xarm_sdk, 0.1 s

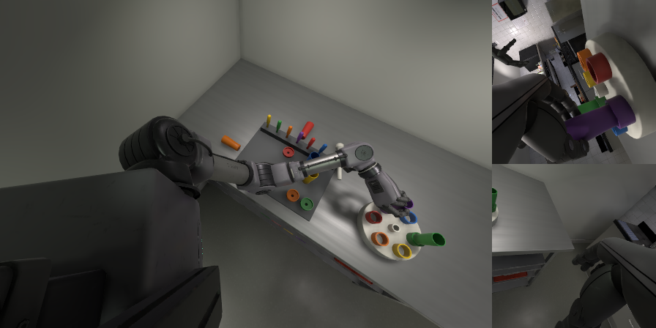R 486 -386 1139, 0 0 -100, 100 0 0, 96, tips 15 -12 123, 26 105 124, 5 106 125, -16 106 122, -40 102 103. L 685 88 974, 87 -41 -26, 42 91 -3, 30, tips 15 -23 124, 22 -68 125, 5 -69 125, -12 -42 56, -28 -40 51. Base. Head 81 66. Camera 169 59 1530, 6 40 -91, 99 -15 0
right.set_servo_cartesian([485.7, -386.1, 1139.3, 180.0, 0.0, 90.0])
right.set_gripper_position(850)
right.move_thumb(15.0, -12.0, 123.1)
right.move_index(25.9, 105.4, 124.4)
right.move_middle(5.0, 106.3, 125.3)
right.move_ring(-16.1, 106.2, 121.7)
right.move_little(-39.7, 102.0, 103.2)
left.set_servo_cartesian([685.4, 87.7, 974.3, -173.2, 74.9, 161.9])
left.set_gripper_position(268)
left.move_thumb(14.6, -22.9, 124.3)
left.move_index(22.3, -67.7, 125.5)
left.move_middle(5.0, -68.7, 125.0)
left.move_ring(-11.7, -42.2, 56.3)
left.move_little(-27.6, -39.6, 51.2)
base.move(0.0, 0.0, 0.0)
head.move(81.4, 66.0)

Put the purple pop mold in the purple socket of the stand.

left.set_servo_cartesian([685.4, 87.7, 969.4, -173.4, 74.9, 161.7])
left.set_gripper_position(140)
left.move_thumb(16.6, -41.9, 119.3)
left.move_index(21.4, -56.5, 122.5)
left.move_middle(5.0, -60.7, 122.2)
left.move_ring(-11.5, -41.4, 56.9)
left.move_little(-27.3, -39.3, 51.9)
base.move(0.0, 0.1, 0.0)
